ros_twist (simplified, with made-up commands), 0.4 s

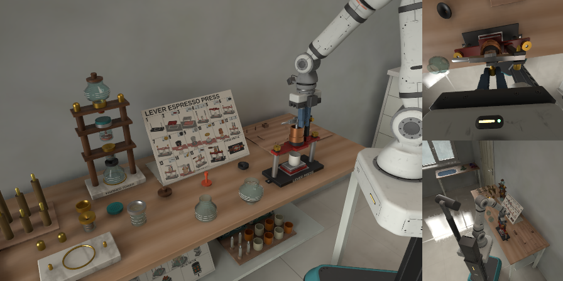R 346 -180 221, -5 7 -100, -81 -58 0, 13. Base. Camera 536 899 717, 13 -87 -47, -99 -13 -2

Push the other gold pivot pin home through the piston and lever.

twist: {linear: {x: 0.021, y: -0.020, z: 0.000}, angular: {x: 0.03, y: 0.03, z: -0.02}}
gripper: {position: 0.000}
cmd_vel: {linear: {x: 0.000, y: 0.000}, angular: {z: 0.000}}
